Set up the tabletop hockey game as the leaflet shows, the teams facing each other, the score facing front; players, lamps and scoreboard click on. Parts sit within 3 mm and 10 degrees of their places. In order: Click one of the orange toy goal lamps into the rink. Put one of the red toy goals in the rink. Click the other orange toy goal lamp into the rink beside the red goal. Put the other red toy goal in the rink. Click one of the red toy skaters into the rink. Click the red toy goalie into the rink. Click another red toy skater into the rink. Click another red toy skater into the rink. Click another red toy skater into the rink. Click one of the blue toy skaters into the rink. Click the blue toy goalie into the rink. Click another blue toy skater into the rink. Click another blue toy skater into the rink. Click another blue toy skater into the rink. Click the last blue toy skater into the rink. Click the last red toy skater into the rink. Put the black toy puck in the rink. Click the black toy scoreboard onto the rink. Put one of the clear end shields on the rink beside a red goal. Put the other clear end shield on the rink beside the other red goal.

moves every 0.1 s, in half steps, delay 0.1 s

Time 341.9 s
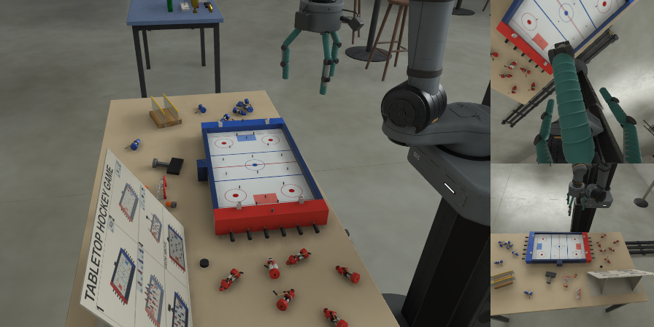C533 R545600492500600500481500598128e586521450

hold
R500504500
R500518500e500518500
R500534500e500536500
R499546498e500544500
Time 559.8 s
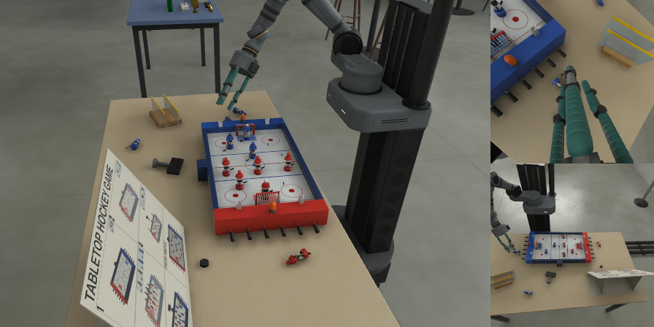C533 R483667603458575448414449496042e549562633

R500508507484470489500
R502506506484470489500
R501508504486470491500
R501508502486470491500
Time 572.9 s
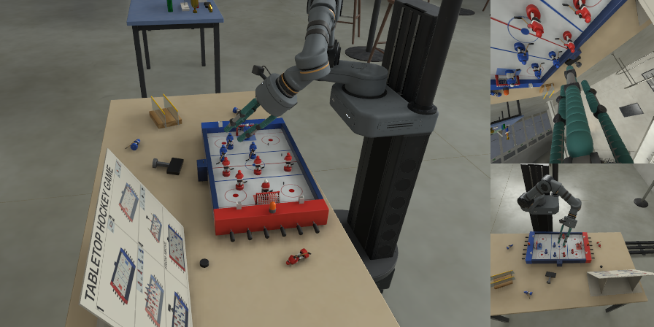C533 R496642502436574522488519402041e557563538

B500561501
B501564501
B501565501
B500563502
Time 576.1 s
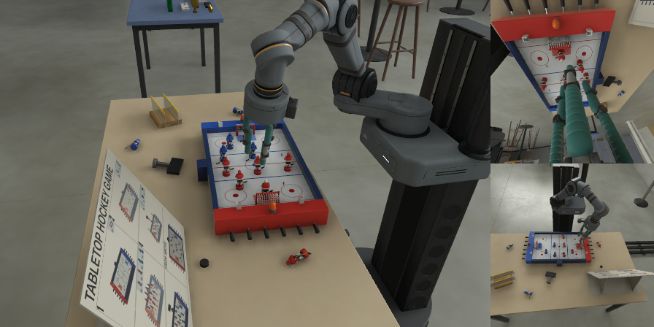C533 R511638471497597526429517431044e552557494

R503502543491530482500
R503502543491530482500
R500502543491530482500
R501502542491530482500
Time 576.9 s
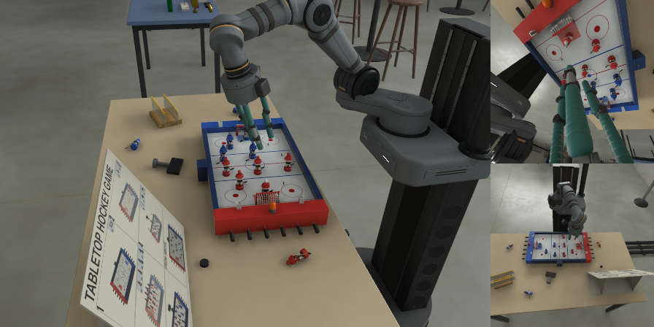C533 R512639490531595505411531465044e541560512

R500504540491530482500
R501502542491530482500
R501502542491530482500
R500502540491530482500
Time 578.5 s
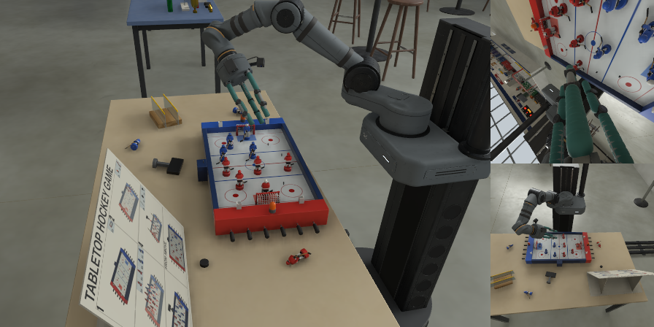C533 R513642526543564437436571528044e534573557

R496502525496520498500
R499500508500508500500
hold
hold
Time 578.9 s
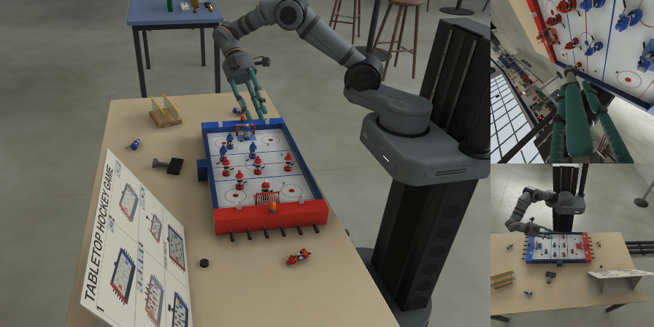C533 R512642531534560428443574535044e537573564

R499502518496514498500
R498506537494528495500
R498506547494534495500
R495506544493536498500
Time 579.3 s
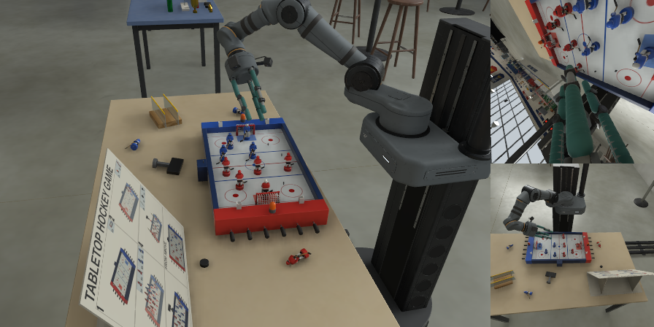C533 R512643535528558424448576539044e539574568

R494506542493536498500e542498549
R494506542495536496500e541498544
R494508545496536498500
R493508543494536499500
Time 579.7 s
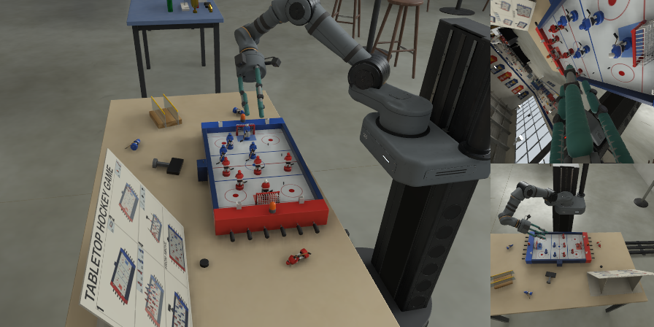C533 R512644544507554416462579547044e548573578

R494506542493536498500
R494506545495538496500
R494508545496536498500
R494508545494536499500
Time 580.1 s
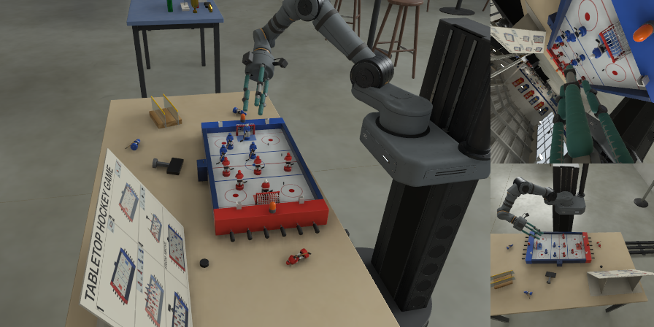C533 R510646553484550415478582552044e556572586

R494508545493536498500
R494508545495536496500
R494510545495536496500
R495510544496536498500
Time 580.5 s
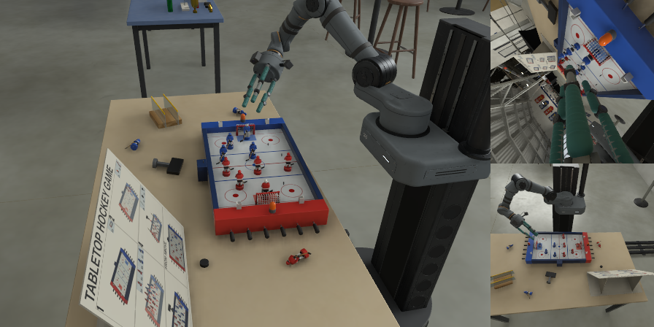C533 R509648563462546420493585552044e564571592

R494510545496536498500
R494510545493536498500
R494510545493536498500
R494512545495536496500
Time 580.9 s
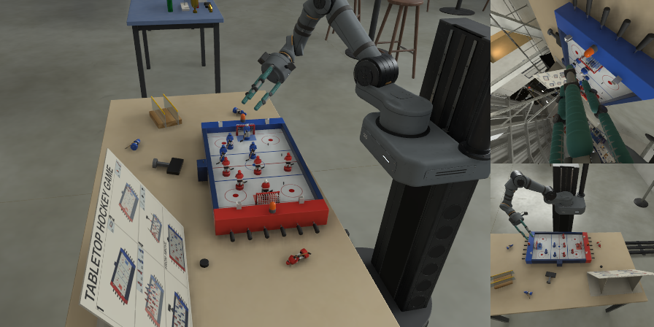C533 R508650573442543431509587548044e571570596

R494512545495536496500
R494512545496536498500
R495512546496536498500
R495512546495536496500
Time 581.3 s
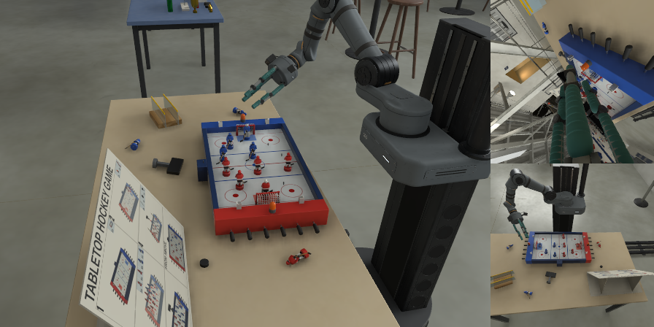C533 R507653583426542447522589539044e575569598

R494514545495536496500
R493516543495536496500
R494516545495536496500
R495516546493536498500
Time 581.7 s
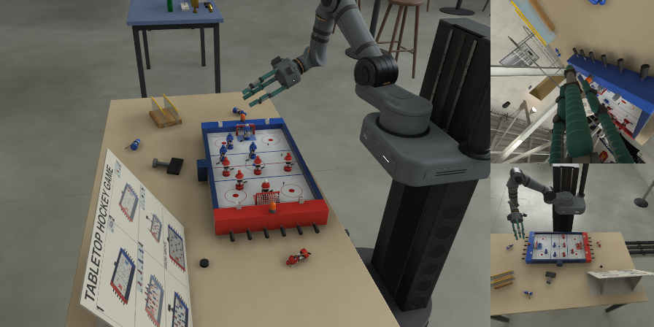C533 R506656593415541467533590528044e578569600

R495518544493536498500
R494522542495536496500
R493524538495536496500
R492526536495536496500
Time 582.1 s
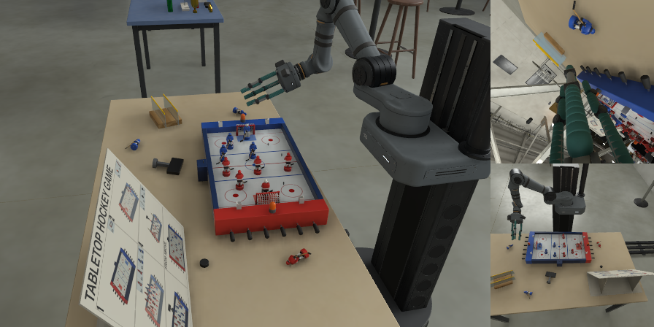C533 R506660603410542489540591513044e577571600

R493528538495536496500
R494528535495536496500
R494528532496534498500
R494528529496532498500
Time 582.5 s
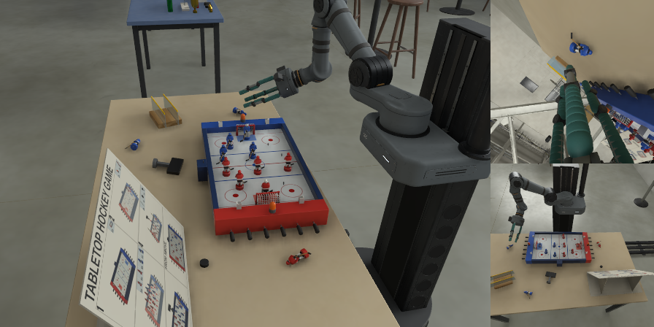C533 R505666611411544511544590497044e571575600

R495522524496524498500
R496516515499514498500
R498508507499508498500
hold
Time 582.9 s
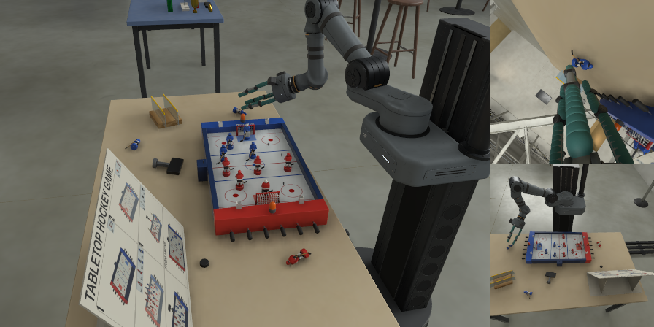C533 R504671616415545526543589487044e565579600

R499500498500500500500
hold
hold
hold
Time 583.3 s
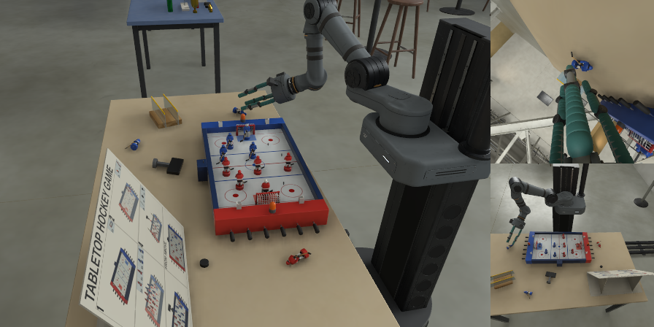C533 R504671616415545527543589486044e564579599

hold
hold
R498498501
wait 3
R501516502
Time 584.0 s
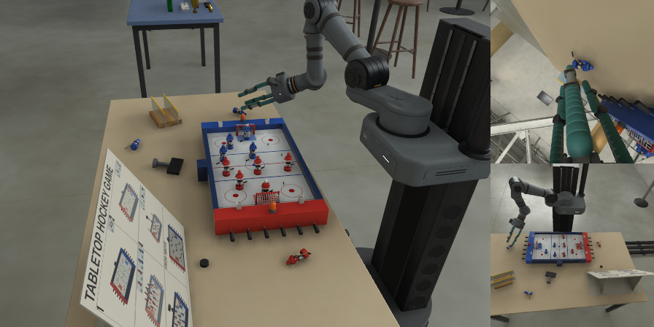C533 R503671616415545527543589486044e564579599

R501532502500502500500
R494536505
R486532505
R488522504
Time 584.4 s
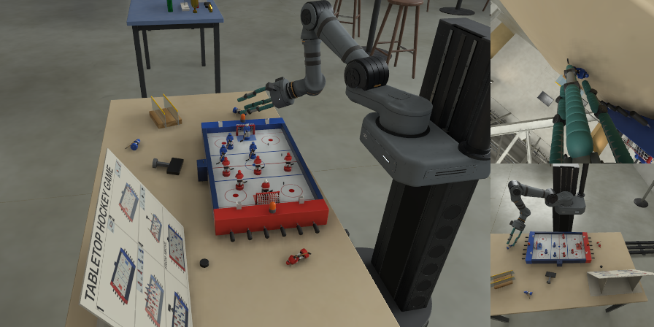C533 R503677617415545527543589486044e562584601

R491510502500500500485
R496504501
R497502500
hold
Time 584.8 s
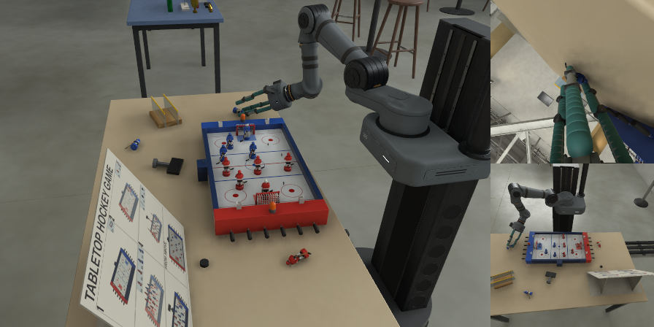C533 R501680617415545527543589486037e561587602

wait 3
R500500500500500500504
R500498500
R500484500
R500470500
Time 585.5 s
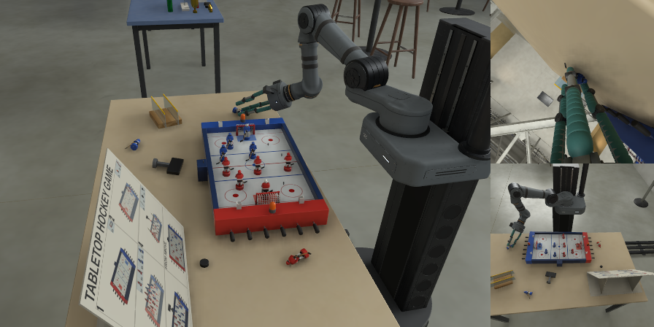C533 R501680617415545527543589486035e560587602

R500466500
R500474500
R500486500
hold
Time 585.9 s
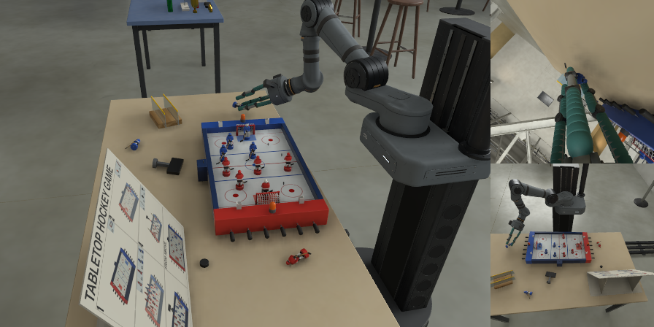C533 R501673617415545527543589486035e562581599

hold
hold
R500500500499502498500
R500496500490508500500
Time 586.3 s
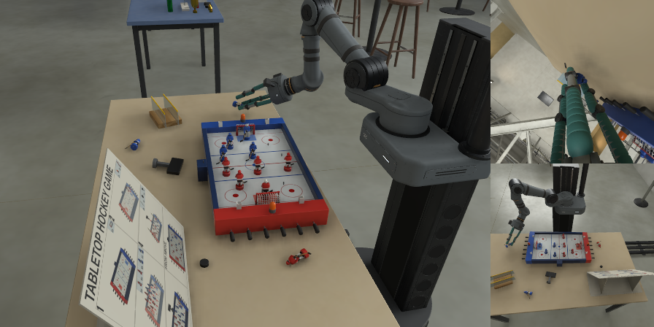C533 R501673617415545528543589486035e562580599

R500494500480514500500
R500494500474518499500
R502492499470520497500
R500492497470522497500
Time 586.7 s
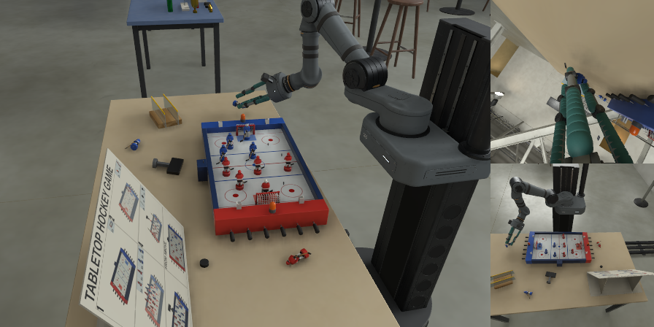C533 R501672617418550529540586468035e561577596

R500494497472522499500
R499494496472522499500
R501494494470520497500
R501494494470520497500
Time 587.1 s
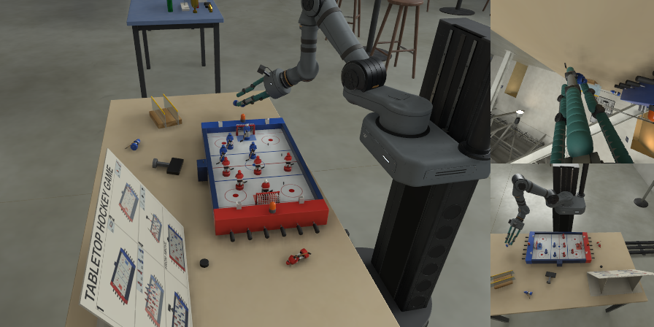C533 R501670616423557530533575443035e560570590

R501494494472520499500
R498494494472520499500
R500496493472520499500
R498496491472520499500
